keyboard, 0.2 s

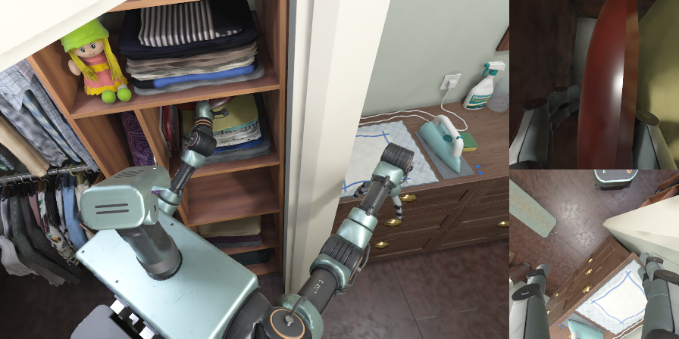R 347 969 597, 0 100 0, -81 0 59, 126, tips 0 -75 146, 12 74 147, -12 74 147. L -214 770 970, 0 -12 99, 9 99 12, 30, tips 0 21 147, 12 -26 147, -12 -26 147. Camera 2131, -4 79 62, 100 6 0

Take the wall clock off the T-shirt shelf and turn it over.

L> x18 index 0 4 0 middle 0 4 0
